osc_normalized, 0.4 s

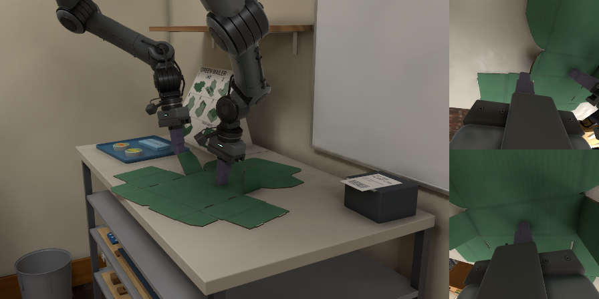R 391 -20 15, -3 21 -98, 13 -97 -21, 0. L 370 158 67, 3 -20 -98, 13 -97 21, 0. Base. Camera -342 -995 422, 59 77 -25, 79 -61 -1

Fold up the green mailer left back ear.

[0.000, 0.000, 0.000, 0.000, 0.000, 0.000, 1.00, 0.039, -0.287, -0.048, 0.022, 0.002, -0.003, 1.00, 0.000, 0.000, 0.000]
